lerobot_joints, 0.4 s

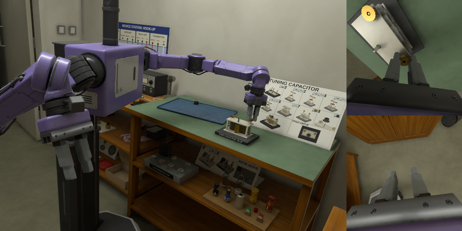R joints -49 47 -100 130 32 123 -29, 303 -551 200, 39 -14 -91, -33 -95 1, 31. L joints 90 38 88 56 57 108 96, 641 326 111, -1 0 -100, 92 38 -1, 21. Torso joints 754. Base. Camera 622 -971 511, -27 91 -32, 95 31 9
{"right_j1.pos": -49.1, "right_j2.pos": 47.0, "right_j3.pos": -100.1, "right_j4.pos": 130.2, "right_j5.pos": 31.5, "right_j6.pos": 123.3, "right_j7.pos": -29.4, "right_grip.pos": 33, "left_j1.pos": 90.0, "left_j2.pos": 38.3, "left_j3.pos": 88.0, "left_j4.pos": 56.4, "left_j5.pos": 57.1, "left_j6.pos": 107.6, "left_j7.pos": 96.3, "left_grip.pos": 22, "t1.pos": 754.1, "forward.pos": 0.0, "left.pos": 0.0, "turn_left.pos": 0.0}

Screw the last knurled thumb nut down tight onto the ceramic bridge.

{"right_j1.pos": -49.1, "right_j2.pos": 47.0, "right_j3.pos": -100.1, "right_j4.pos": 130.2, "right_j5.pos": 31.5, "right_j6.pos": 123.3, "right_j7.pos": -29.4, "right_grip.pos": 33, "left_j1.pos": 89.0, "left_j2.pos": 38.2, "left_j3.pos": 88.2, "left_j4.pos": 56.3, "left_j5.pos": 57.2, "left_j6.pos": 106.4, "left_j7.pos": 96.8, "left_grip.pos": 0, "t1.pos": 754.1, "forward.pos": 0.1, "left.pos": 0.0, "turn_left.pos": 0.0}
